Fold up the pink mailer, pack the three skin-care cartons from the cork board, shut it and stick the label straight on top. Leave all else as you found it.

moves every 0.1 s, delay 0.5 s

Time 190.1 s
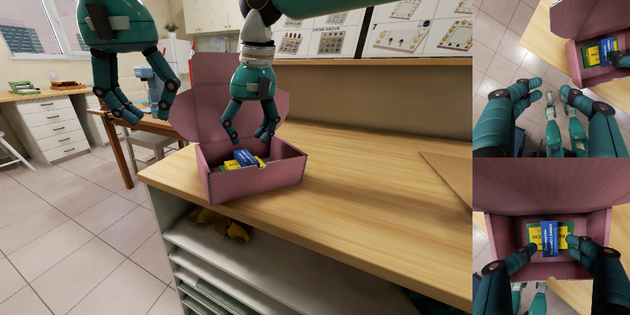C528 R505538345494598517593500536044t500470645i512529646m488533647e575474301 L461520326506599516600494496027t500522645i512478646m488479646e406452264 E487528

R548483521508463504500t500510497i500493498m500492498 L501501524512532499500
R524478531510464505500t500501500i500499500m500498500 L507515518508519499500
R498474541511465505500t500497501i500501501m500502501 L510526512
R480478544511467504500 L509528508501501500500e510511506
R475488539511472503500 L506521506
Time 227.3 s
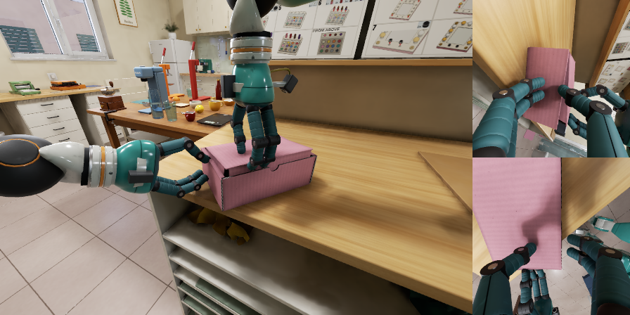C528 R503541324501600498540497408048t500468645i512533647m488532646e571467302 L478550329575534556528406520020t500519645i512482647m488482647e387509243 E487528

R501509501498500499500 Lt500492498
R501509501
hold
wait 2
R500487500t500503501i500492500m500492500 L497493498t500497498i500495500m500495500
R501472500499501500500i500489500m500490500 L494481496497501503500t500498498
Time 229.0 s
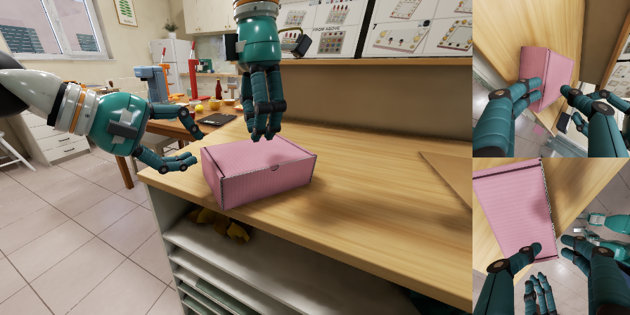C528 R506527323506600494525493403029t500476645i512522647m488523646e572460301 L476536327569553550543415531029t500523646i512477647m488477647e388469254 E487528

R549501483504537487500
R549502483505537487500 L500501500
R551502483506536487500
R551502484507535486500
R551502484508535485500e525493481
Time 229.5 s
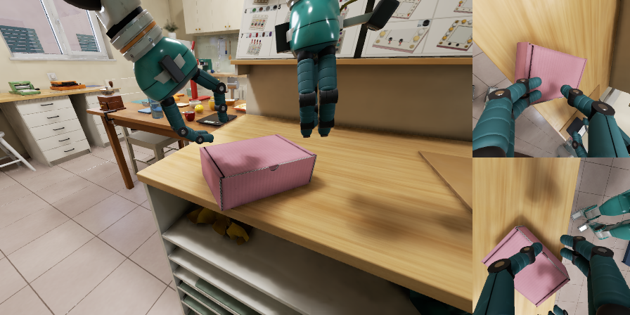C528 R529524315518598489465496406027t500477645i512522647m488522646e585454296 L487528332549581532568441545029t500524646i512477647m488477647e408450265 E487528

R550503484510535485500
R550504484511535485500
R550507483511534484500
R551508484512532484500
R550510484511526487500
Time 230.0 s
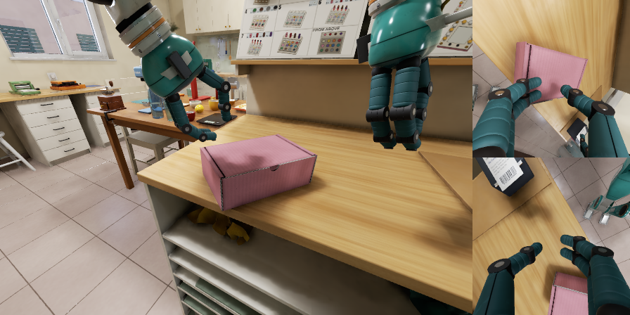C528 R553524307531594484419517443028t500477645i512522647m488522646e601451287 L488528333548582532568442545029t500524646i512477647m488477647e411449267 E487528

R549511484508519490500
R541509486504510494500
R529507490501503498500
R516504495
hold
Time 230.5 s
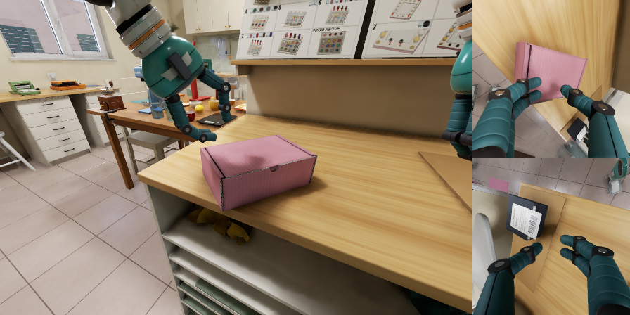C528 R584527297546586478414549512028t500477645i512522647m488522646e615450275 L488528333548582532568442545029t500524646i512477647m488477647e411449266 E487528

hold
hold
hold
hold
R500500500
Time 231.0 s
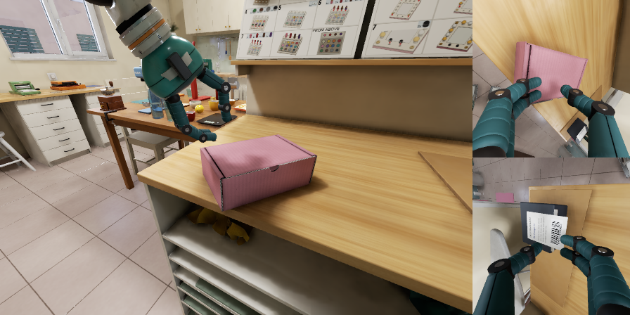C528 R600531291548584476420554526028t500477645i512522647m488522646e625451263 L488528333548582532568442545029t500524646i512477647m488477647e411449266 E487528

L500501499
hold
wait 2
R500510499
R499521498
R499526498
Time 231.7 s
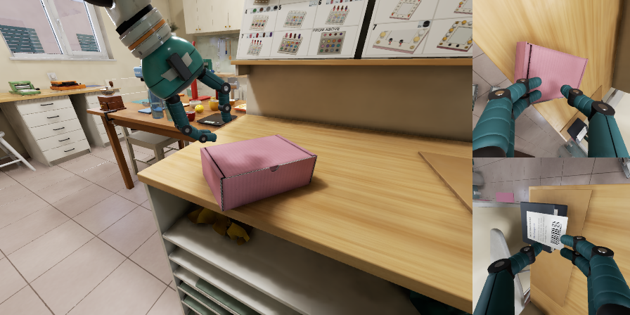C528 R600531291549584476420554525028t500477645i512522647m488522646e625451263 L488528332548582532568442545029t500524646i512477647m488477647e411449266 E487528

R500525499e495505510
R504518497
R509511495
R513504493
R512501493t500504500i500496500m500497500
R506499496i500495500m500496500
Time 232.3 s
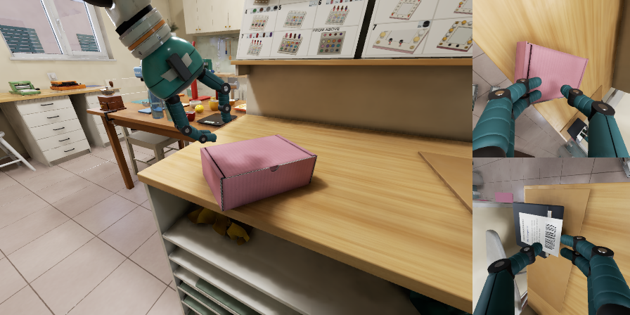C528 R600538291549584476420554525028t500477645i512522647m488522646e624454266 L488528333548582532568442545029t500524646i512477647m488477647e411449266 E487528

R501498500t500504500i500495500
R498497502t500504500i500495500m500496500
R498497501t500504500i500495500m500496500
R498497500t500504500i500495500m500496500
R498497500t500504500i500495500m500496500
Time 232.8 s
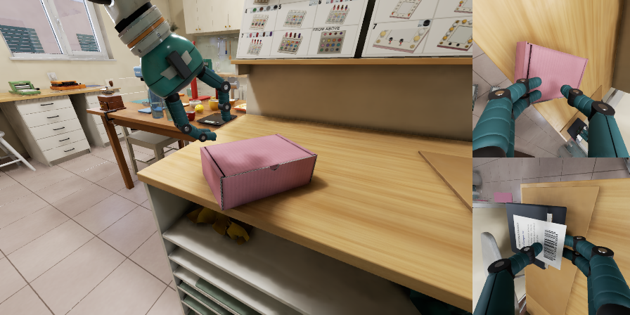C528 R604543288548584476420554525027t500478645i512522647m488521646e625454264 L488528332548582532568442545029t500524646i512477647m488477647e411449267 E487528

R497498501t500504500i500495500m500496500
R497498501t500504500i500495500m500496500
Rt500504500i500495500m500496500
Rt500504500i500495500m500496500
Rt500504500i500495499m500496500
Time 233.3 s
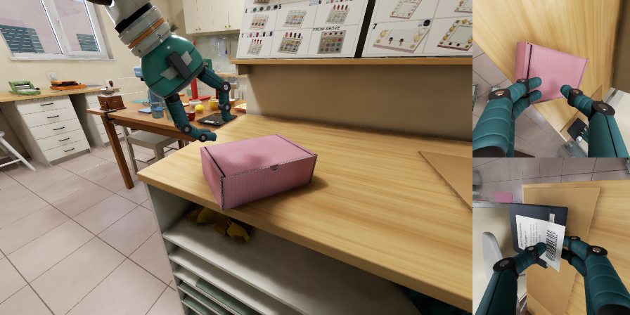C528 R604542288548584476419554525013t500484645i512514647m488515646e626453263 L488528332548582532568442545029t500524646i512477647m488477647e411449267 E487528

Rt500499500i500499499m500496500
Rm500496500
Rt500502499i500497499m500501500
R500499500t500506498i500495499m500499499
R501494499t500510497i500493498m500497498
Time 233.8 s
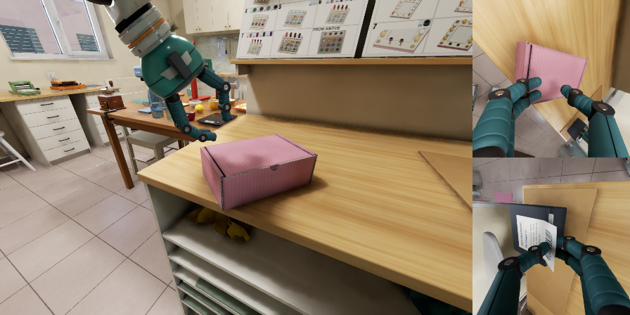C528 R603541288548584476420554525003t500490645i512508647m488510646e625453264 L488528332548582532568442545029t500524646i512477647m488477647e411449267 E487528

R503488498t500510496i500492497m500495498
R506481497i500492496
R508475496i500491496
R511472494t500507497
R513470494i500493497m500495498
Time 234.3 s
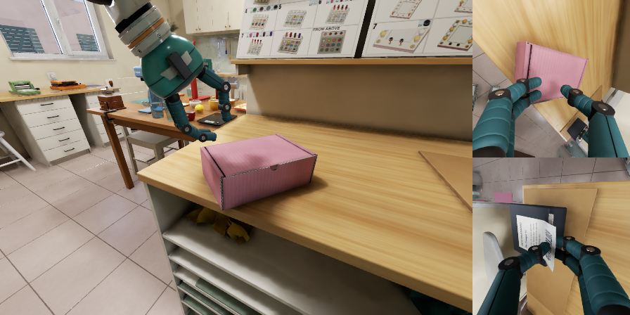C528 R603541288549584476420554525000t500490645i512508647m488507646e625453264 L488528332548582532568442545029t500524646i512477647m488477647e411449267 E487528

R514468493
R511469495
R499478501
R486487509499498500500
R477490515493489507500
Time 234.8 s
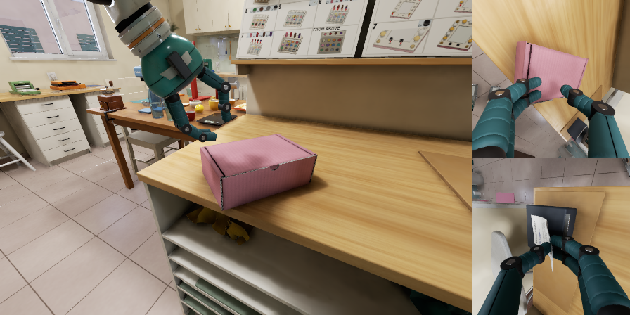C528 R606530287548584476419553525000t500492645i512506646m488506646e629450255 L488528332548582532568442545029t500524646i512477647m488477647e411449267 E487528

R473488517487479515500
R472488517485472520500
R473489518485469521500
R473492519486467522500e490495514
R472494521488466523500e490494515
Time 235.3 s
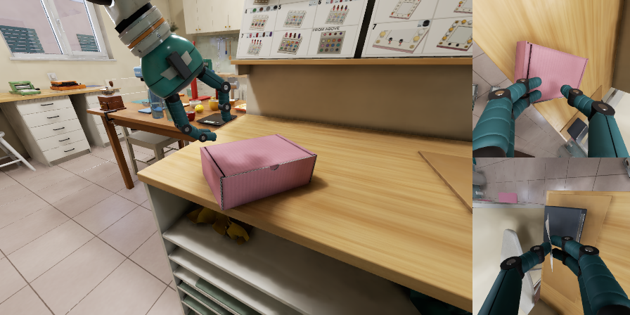C528 R609517286548584476419553525000t500492645i512505646m488506646e631448250 L488528333548582532568442545029t500524646i512477647m488477647e411449267 E487528

R473496522490466522500
R474499522491466522500i500495498m500494497 L500501500
R474501522493466523500
R474502523495466523500
R475503524497465523500
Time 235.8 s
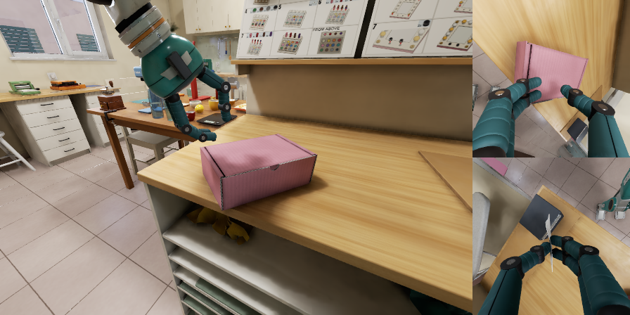C528 R593511296530592474407521469000t500492645i512505646m488506646e627447258 L488528332548582532568442545029t500524646i512477647m488477647e411449267 E487528

R475503524498465523500
R475503523500465523500e488503516
R475503523502466524500
R475502523504466524500
R475504523506466524500
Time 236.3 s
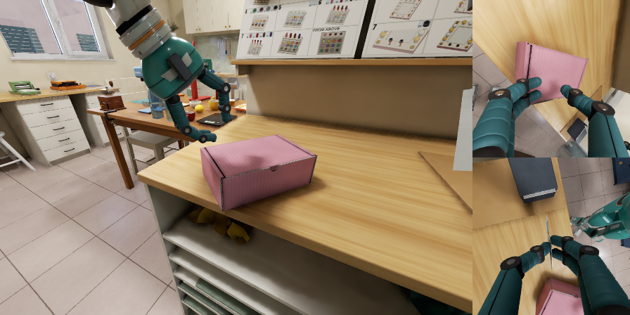C528 R578511308507596472444480419000t500492645i512506646m488506645e621447267 L488528333548582532568442545029t500524646i512477647m488477647e411449266 E487528

R475504523508467524500
R475503524509467524500
R475503524511467524500
R474504523512468524500
R474504523514469524500
